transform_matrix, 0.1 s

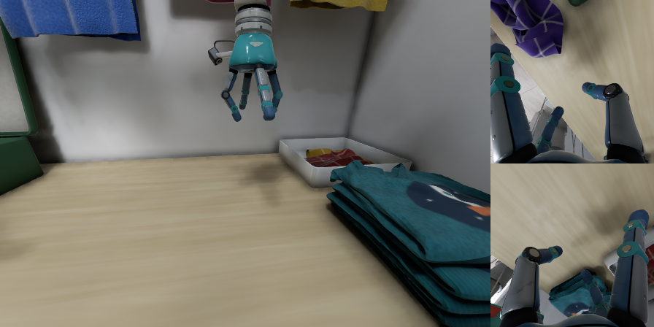R 475 -201 993, 0 0 -100, -21 -98 0, 44, tips 0 -29 123, 93 0 111, 0 29 123, -94 0 110. L 443 291 971, 1 0 -100, 100 0 1, 44, tips 0 29 123, 96 0 108, 0 -28 123, -96 0 108. Base. Head -25 22. Camera 161 -39 1033, 84 -39 -38, -42 -91 0
right matrix: 0.978 -0.206 0.000 0.475 -0.206 -0.978 -0.003 -0.201 0.000 0.003 -1.000 0.993; gripper: 0.044; thumb: 0.000 -0.029 0.123; index: 0.093 0.000 0.111; middle: 0.000 0.029 0.123; ring: -0.094 0.000 0.110
left matrix: -0.003 1.000 0.006 0.443 1.000 0.003 0.000 0.291 0.000 0.006 -1.000 0.971; gripper: 0.044; thumb: 0.000 0.029 0.123; index: 0.096 0.000 0.108; middle: 0.000 -0.028 0.123; ring: -0.096 0.000 0.108
base: 0.000 0.000 0.000
head: -0.436 0.385

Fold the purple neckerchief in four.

right matrix: 0.983 -0.183 -0.002 0.473 -0.183 -0.983 -0.002 -0.191 -0.001 0.002 -1.000 0.992; index: 0.096 0.000 0.108; ring: -0.097 0.000 0.108
left index: 0.097 0.000 0.108; middle: 0.000 -0.029 0.123; ring: -0.096 0.000 0.109
head: -0.433 0.386
